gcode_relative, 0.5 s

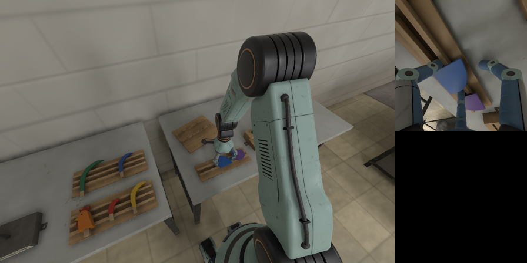R 370 -100 25, -10 0 -100, 50 -87 -5, 79, tips 0 -47 147, 40 23 146, -42 24 147. Base. Camera 43 179 720, 59 -26 -76, -40 -91 0

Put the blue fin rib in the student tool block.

G91 G1 X-3.6 Y-0.5 Z0.1 A0.0 B0.0 C0.0 S54.5
M100 (thumb) 0.0 1.7 -1.5
M100 (index) -5.1 -3.0 -1.9
M100 (middle) 5.6 -4.6 -2.6
